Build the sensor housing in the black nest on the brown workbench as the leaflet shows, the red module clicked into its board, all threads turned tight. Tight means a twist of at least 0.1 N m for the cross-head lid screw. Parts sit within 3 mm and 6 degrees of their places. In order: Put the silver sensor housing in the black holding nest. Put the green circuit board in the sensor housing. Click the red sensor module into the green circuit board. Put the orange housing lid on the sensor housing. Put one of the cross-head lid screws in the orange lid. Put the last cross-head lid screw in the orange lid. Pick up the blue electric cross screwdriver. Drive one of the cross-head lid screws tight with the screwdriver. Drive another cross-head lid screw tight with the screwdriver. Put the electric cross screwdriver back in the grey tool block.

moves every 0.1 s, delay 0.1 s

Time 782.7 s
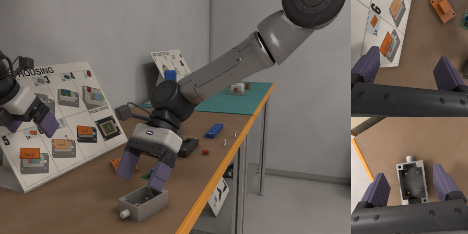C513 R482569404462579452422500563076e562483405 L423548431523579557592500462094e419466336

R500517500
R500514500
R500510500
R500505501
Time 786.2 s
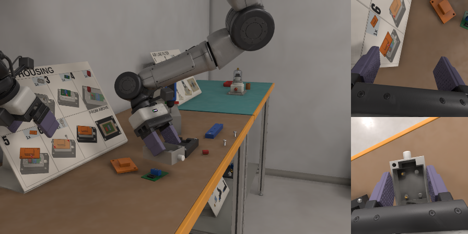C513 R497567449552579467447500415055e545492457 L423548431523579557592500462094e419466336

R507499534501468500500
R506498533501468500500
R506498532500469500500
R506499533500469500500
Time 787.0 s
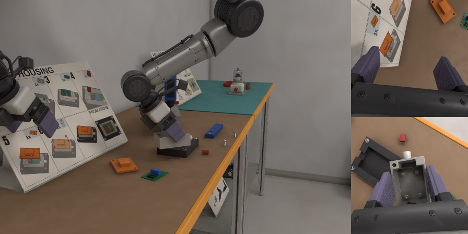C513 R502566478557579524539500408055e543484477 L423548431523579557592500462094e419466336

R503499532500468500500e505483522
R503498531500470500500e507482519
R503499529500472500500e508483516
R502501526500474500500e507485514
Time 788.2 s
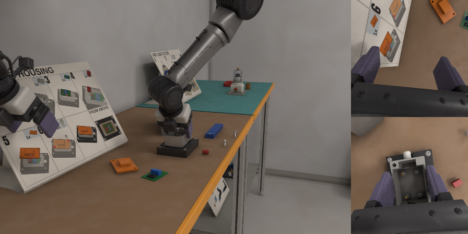C513 R504572502522579558594500465055e545473490 L423548431523579557592500462094e419466336

hold
R501500500
R501501500
R501502500499500500500
hold
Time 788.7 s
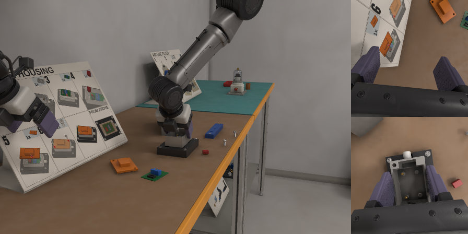C513 R505572502522579557594500465055e546473490 L423548431523579557592500462094e419466336

R500501500
R500501500
hold
R500501500500500500500
hold
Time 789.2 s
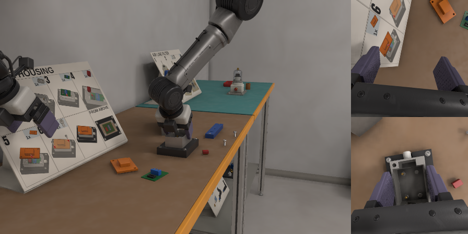C513 R505572502522579557594499465055e545473490 L423548431523579557592500462094e419466336

hold
R500499500
R500497500
hold
hold
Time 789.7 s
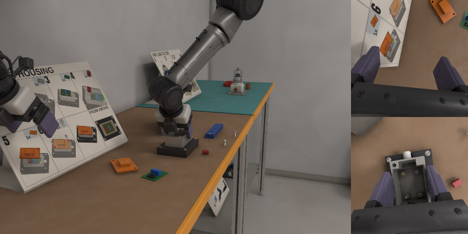C513 R505572501522579557594499465055e546473490 L423548431523579557592500462094e419466336

hold
R499500500
hold
R499501500
R500501500
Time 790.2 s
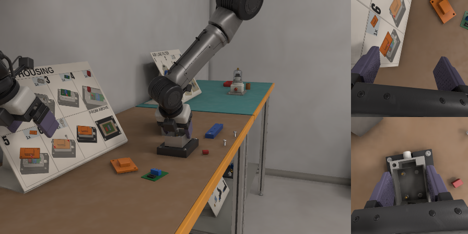C513 R505572502522579557594499465055e545473490 L423548431523579557592500462094e419466336

R500501500
R500501500
R500501500
hold
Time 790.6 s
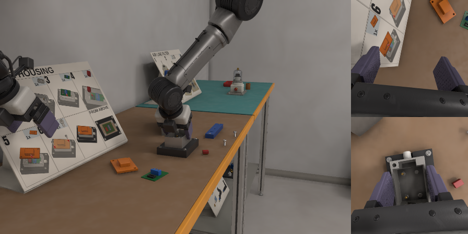C513 R505573502522579557594499465055e545473490 L423548431523579557592500462094e419466336

R500500499
hold
R500500500
hold
R500500500
R500502500
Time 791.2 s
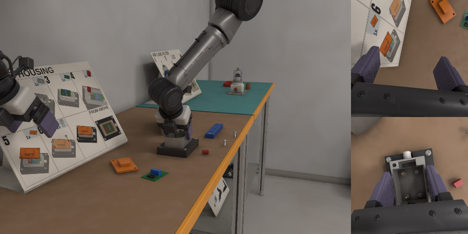C513 R505573502522579557594499465055e545474490 L423548431523579557592500462094e419466336

R500505500
R500506500
R500505500500500500512
hold
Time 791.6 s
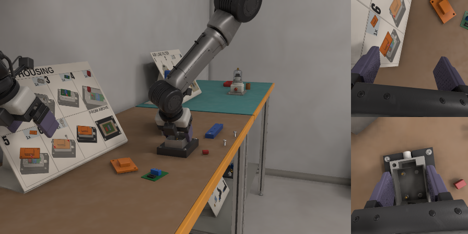C513 R505575502522579557594499465055e544475489 L423548431523579557592500462094e419466336

hold
R500500500
hold
hold
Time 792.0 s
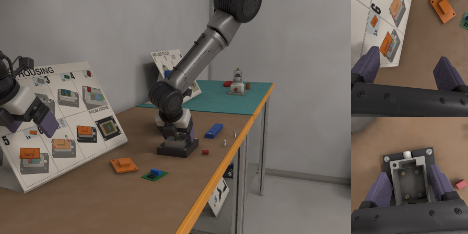C513 R505575502522579557594500465067e544475489 L423548431523579557592500462094e419466336

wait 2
R500496500
R500492500500500500460
R500488500
R500485500
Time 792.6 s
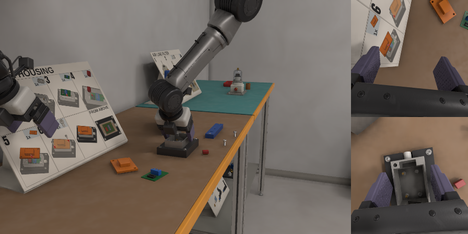C513 R505574502522579557594500465067e545474490 L423548431523579557592500462094e419466336

R499480497500497500500
R497477492500493500500
R493484481500484500500
R488493470500476500500e510503491
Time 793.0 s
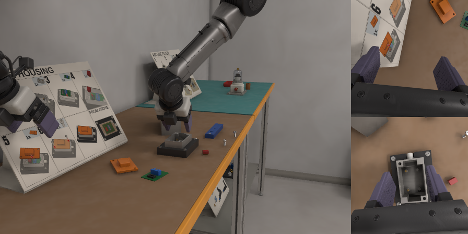C513 R504565500519579558595500469051e549470491 L423548431523579557592500462094e419466336

R485499462500471500500e515509480
R485501460500469500500e516510476
R484502460500468500500e514509478
R484503460500468501500e511507481
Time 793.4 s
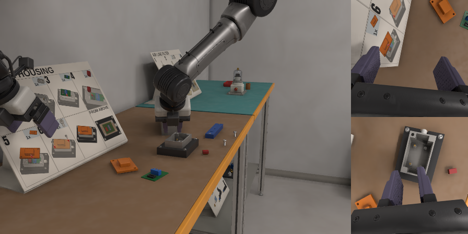C513 R498564485495579560600499509027e554472485 L423548431523579557592500462094e419466336

R485503460500469501500e510506483
R485502460500469500500e509506483
R485503459500469500500e508505485
R487504461500471501500e506505486
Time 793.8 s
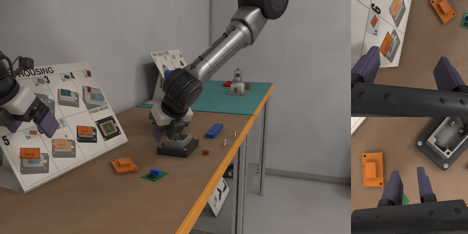C513 R491565468468579552584499554027e559475477 L423548431523579557592500462094e419466336

R489508467500475501500e500506490
R491513475500481500500
R494515486499489500500
R498515494
